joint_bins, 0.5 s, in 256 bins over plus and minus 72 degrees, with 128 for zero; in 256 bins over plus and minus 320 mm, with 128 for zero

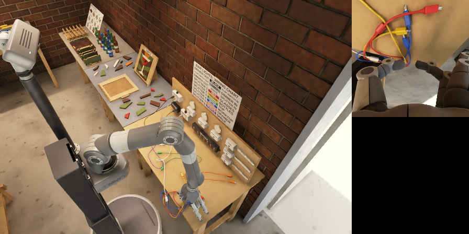R joints 38 58 -1 110 -28 22 52, 381 -307 896, -17 -5 -98, 27 -96 0, 24, tips 0 -25 158, 30 122 159, 0 22 160, -30 121 161. Torso joints 987. Base. Camera 19 -713 2280, 38 56 -74, 83 -56 0

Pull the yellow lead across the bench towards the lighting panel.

128 132 128 126 131 127 131 40 128 128 128 128 128 128 128 128 128 128 129 127 128 128 128 128
